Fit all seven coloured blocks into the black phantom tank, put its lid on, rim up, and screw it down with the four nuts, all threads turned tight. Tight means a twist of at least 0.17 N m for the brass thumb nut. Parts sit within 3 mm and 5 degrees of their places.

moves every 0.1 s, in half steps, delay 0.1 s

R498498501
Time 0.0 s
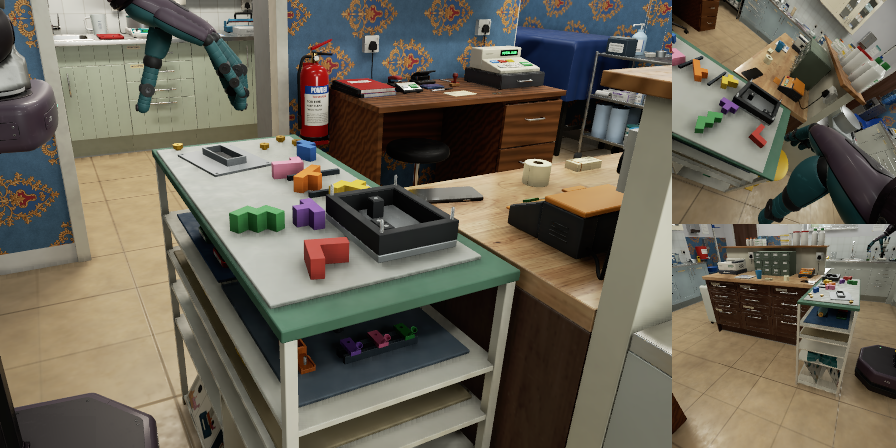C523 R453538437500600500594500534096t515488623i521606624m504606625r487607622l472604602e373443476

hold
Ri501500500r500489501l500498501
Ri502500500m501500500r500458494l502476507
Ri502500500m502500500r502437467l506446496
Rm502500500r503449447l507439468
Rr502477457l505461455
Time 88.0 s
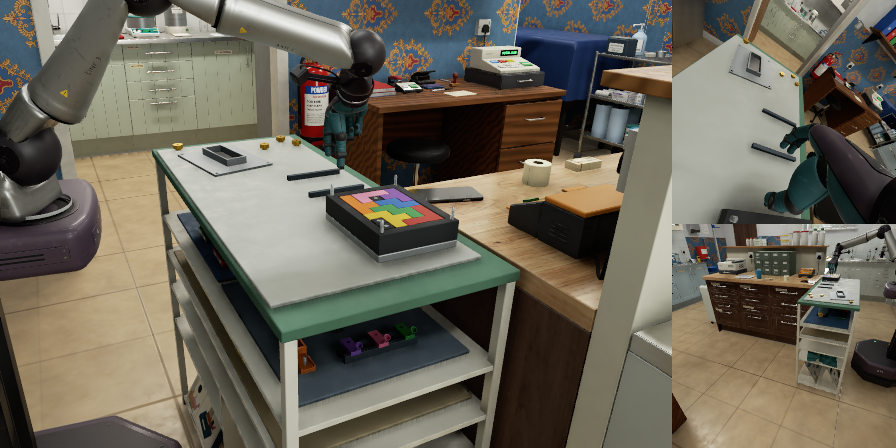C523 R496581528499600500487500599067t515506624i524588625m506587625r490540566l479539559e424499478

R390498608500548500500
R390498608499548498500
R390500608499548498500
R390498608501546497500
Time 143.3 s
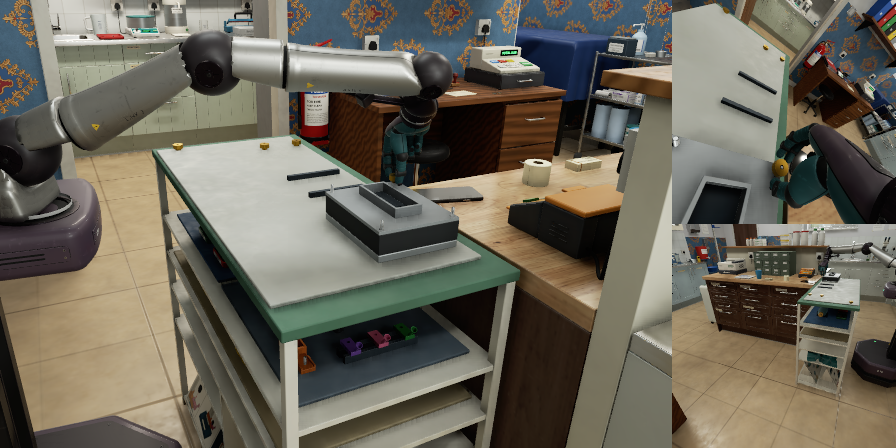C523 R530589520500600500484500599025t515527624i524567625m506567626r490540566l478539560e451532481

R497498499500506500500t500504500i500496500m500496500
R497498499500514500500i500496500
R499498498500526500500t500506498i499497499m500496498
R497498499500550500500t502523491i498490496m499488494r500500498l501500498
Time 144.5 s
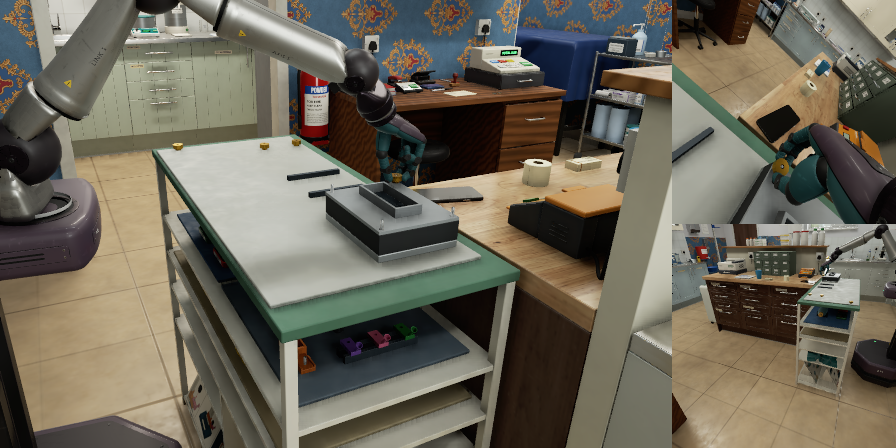C523 R529590519499600500591501540016t516532623i524564625m506563625r490540560l479540554e426502496

R498498501499616498500t501515495l500501498
R499498503499616498500t501517494i498489497l500501498
R499496503497618499500t502520493i498488497m500489496r500501499
R499496503497620499500t502526489i497486495m500487494l500501499
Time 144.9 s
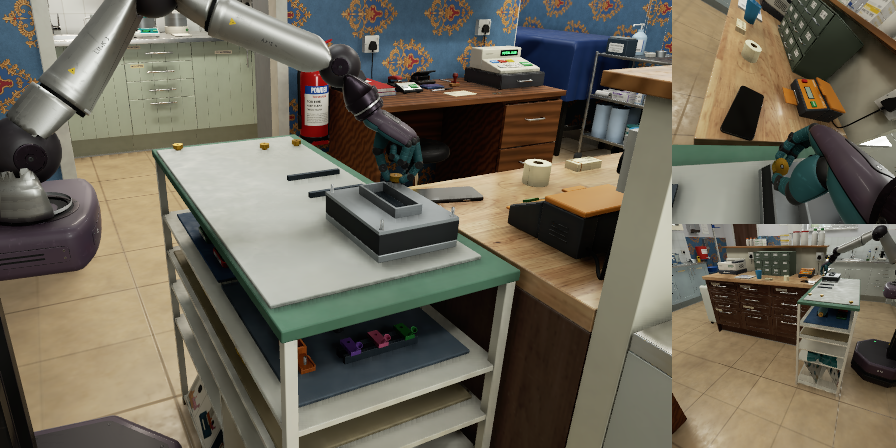C523 R529590520499600502596501472017t516531623i524563625m506562624r490541557l478541552e418510525

R499496503497620499500t503529488i497485495m500486494r500501499
R499496503497620499500t503528488m500487494r500501499
R499496503496620500500i498486495
R501496502496612502500t503526489i499487496m499488495r499501499
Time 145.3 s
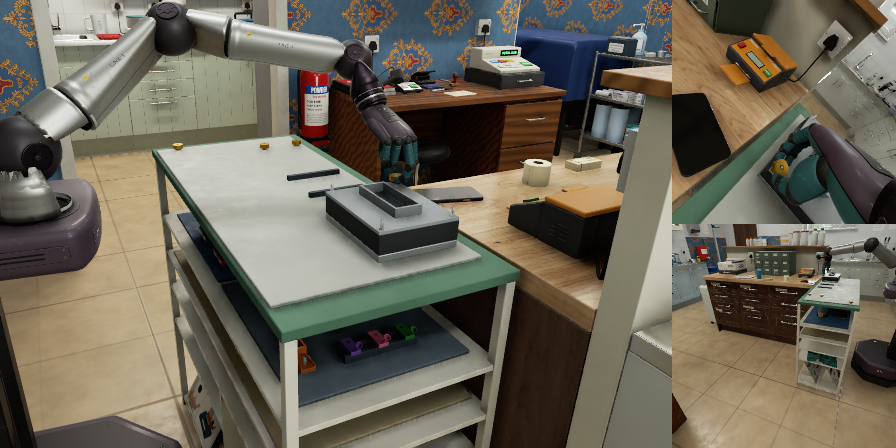C523 R530589520500600501552501415016t515531624i523563625m507562624r490542556l478542551e424529538

R501498502498600501500t503525490i499489496m499489495
R498498501498568501500t503522492i498490497m499489496
R497498499498530501500t503518494i498493497m500491496
R497496499499482503500t502508498i499497499m500496499
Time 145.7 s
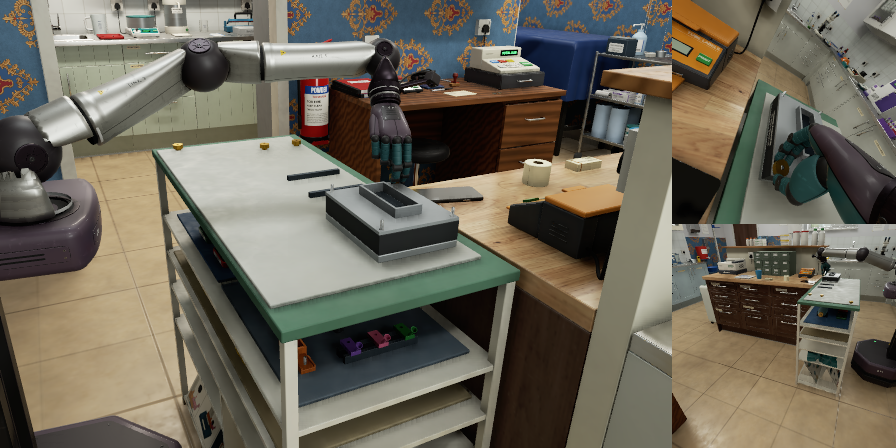C523 R530589520501600500510500400017t514531623i524563625m506563625r490543556l478542551e437541531

R497496499501442502500t500499500i501500500m501500500e440458544
R496496500500410500500t500498500i501502500m500503500
R496494500500390500500t500496500i501504500m500505500
R495496498499380498500t500494500i500506500m500506499r500499504l501498502
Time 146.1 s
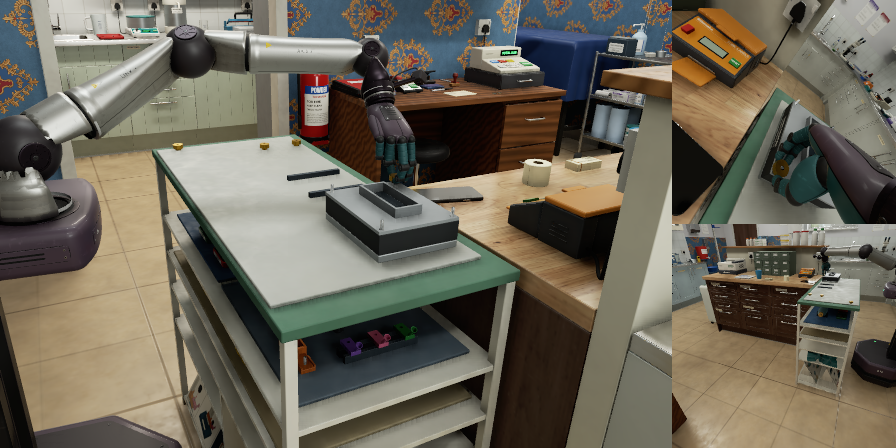C523 R530589520500600501552501415022t514528624i525565625m506566625r490543556l478542551e424530538

R495498496499376498500m500505500l500499503
R496502497499376498500t501497500m500502500r500498507l501498505
R496502497499376498500l500500504
R497500499499376498500r500500504l500500502
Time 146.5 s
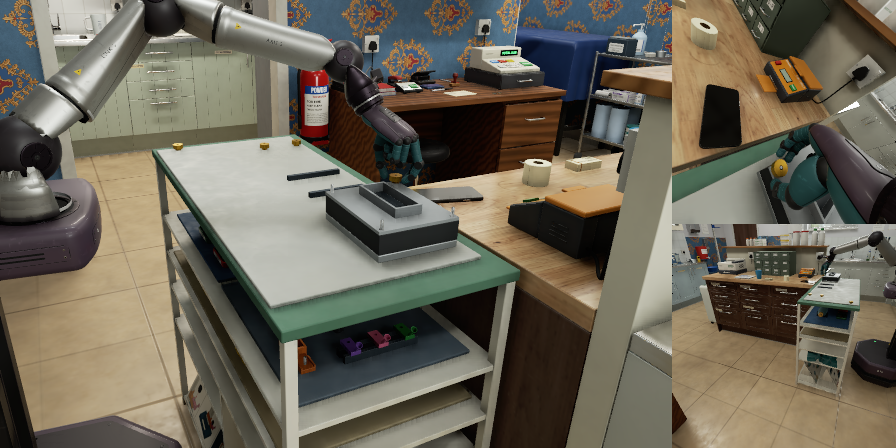C523 R529590520499600500596502473031t515524624i524570625m506570625r490540563l478540556e418510526

R497496499501378497500r500500502l500500502
R498492501501378497500t500500501i499500501r500500502
R500490500503376496500e559498337
R502490499504374498500r500500502l501500501
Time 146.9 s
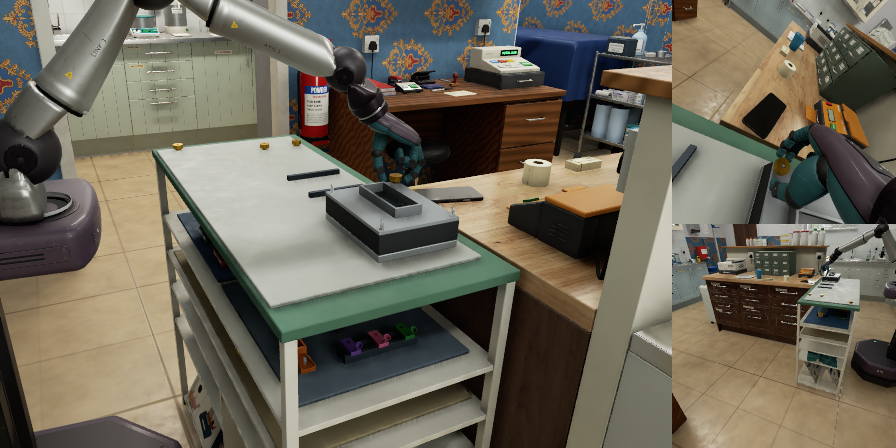C523 R529590520499600498585502553032t515523625i524570626m506570625r490540565l478540558e426502496

R504492498504374498500
R503494496504374500500
R503496496504374500500l500499501
R500498496504382500500
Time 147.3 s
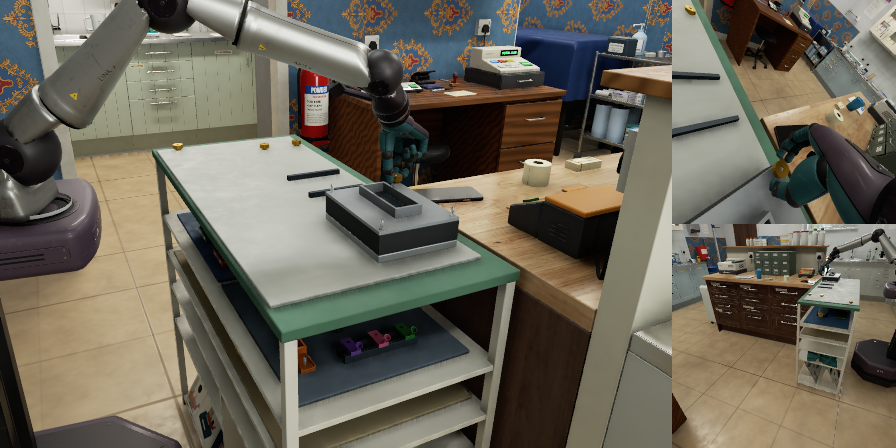C523 R530589520500600499535501594031t515524625i523570626m506570625r490540566l479540559e439514481

R500500496503394501500
R497500495501424502500
R497500495501458502500
hold
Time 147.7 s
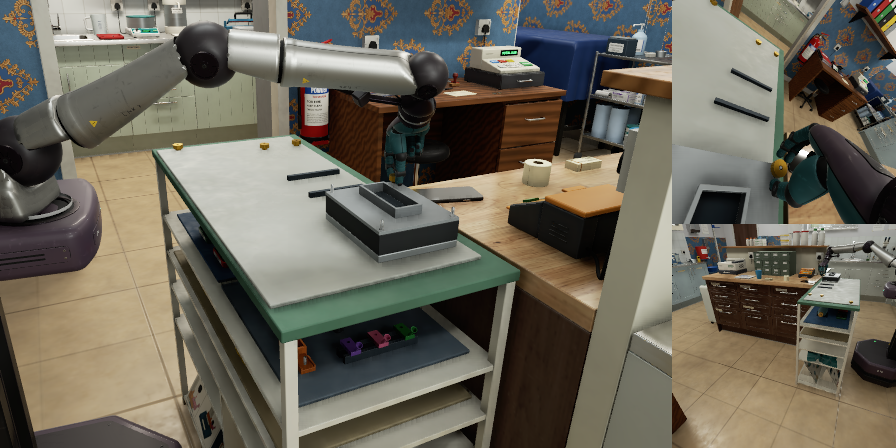C523 R530589520501600500485500599031t515524625i523570626m506570625r490540566l478539559e450531481

R495498496
hold
Rt500503500i500496500m501498501
Rt500506500i500493500m501496501
R497498499500502500500m500495500
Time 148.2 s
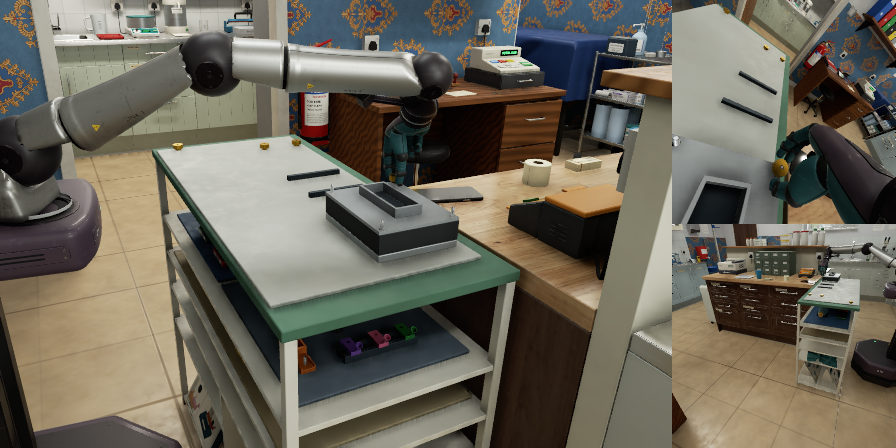C523 R530589519500600500484500599028t515525625i523568626m506569626r490540566l478539559e451532481

R497498499500504500500t500505500m500494500
R497498499500506500500t500506498i500496498m500497498r500500499
R496500497500512500500t501515495i499491497m500494497r500500497l501501498
R499500498500520500500t502515495
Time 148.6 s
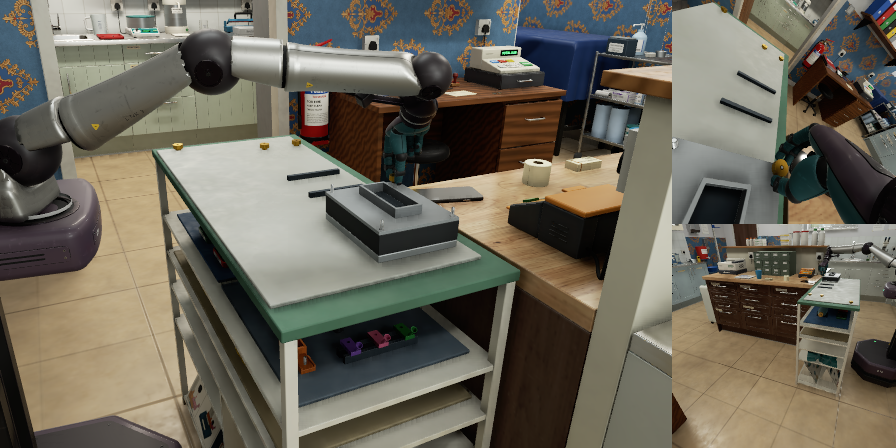C523 R530589520500600500486500599020t515530624i524564625m507564625r490540566l478539559e450531480

R497496499500542500500t502518494i498490497m499493497r500500497l501501497
R497496499500566500500t503520493i498488496m499491496r500500497
R496496500500588500500l500500498e432398505
R497498499499606498500t503521493i498487496m500491497r500500497l500500498
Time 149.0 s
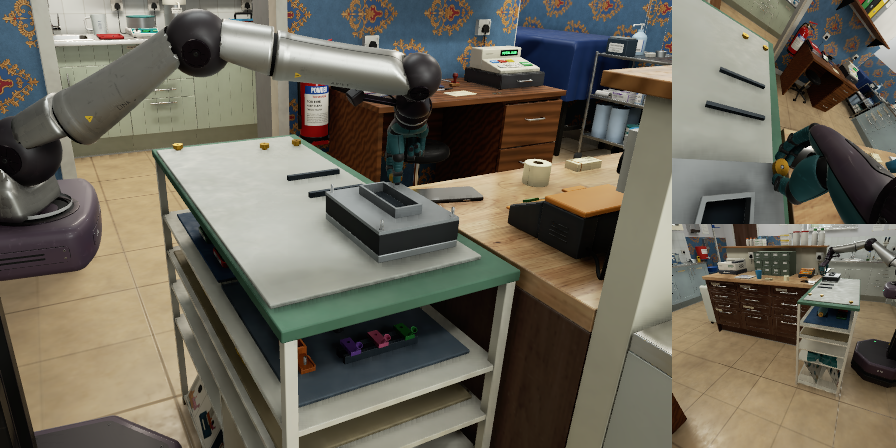C523 R530589519499600500515500599017t514531624i524563625m506563624r490540562l479540556e442518479

R497498499499616498500t504522492l500500498
R497498499501618497500t505525490i497486495m500489496r500501497l500501498
R497498499499618498500r500501497l500501498
R497498499499616498500t505524491m499490496l500501498
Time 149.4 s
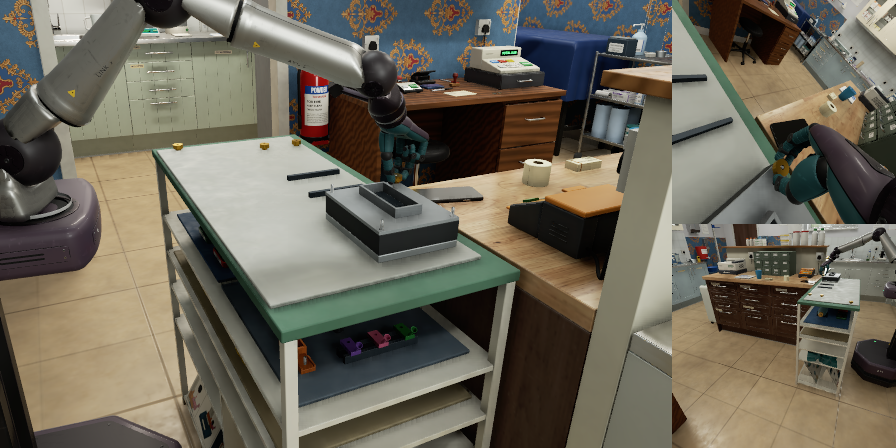C523 R529590520499600500574501567016t514532624i524562625m506563624r490541559l478541553e429503489

R497500499499616498500t505521493i498487496r500501498l500501498
R497500499499614498500t505520493i498488496m500491497r500501498e445526674
R498498501497616499500t504517495i498490497m500493498
R498496501497618499500t503515495m500494498r500501499
